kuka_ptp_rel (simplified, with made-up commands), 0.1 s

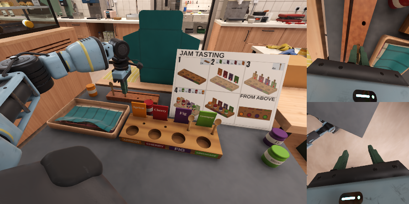R joints -9 104 68 133 113 -99 -9, 358 -330 164, 1 0 -100, 91 -41 1, 60. L joints 130 67 -92 78 91 -94 -51, 544 522 64, -1 0 -100, -88 -48 1, 8. Torso joints 286. Base. Head 40 38. Camera 216 56 419, 60 51 -62, 64 -77 0

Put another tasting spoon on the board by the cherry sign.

L: PTP_REL {A1 0.52, A2 -0.07, A3 0.31, A4 -0.08, A5 0.02, A6 -0.82, A7 0.00}
L: GRIP(5.3)
